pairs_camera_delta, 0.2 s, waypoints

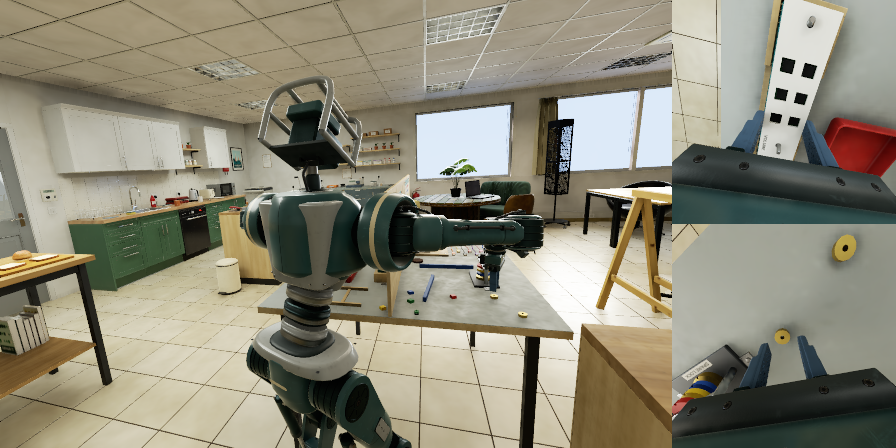R 555 215 1043, 7 98 19, -59 19 -78, 38. L -93 187 1448, 7 98 19, 96 -1 -29, 53. Base. Camera 492, -7 -98 -19

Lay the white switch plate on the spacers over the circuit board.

R: position x=+3 y=+34 z=+9 rotation rx=+0.0 ry=-0.1 rz=+0.2 | L: position x=+0 y=+2 z=+0 rotation rx=-0.2 ry=-0.5 rz=+0.1 grip=-10 | base forward=+0 left=+0 turn_left=+0.0
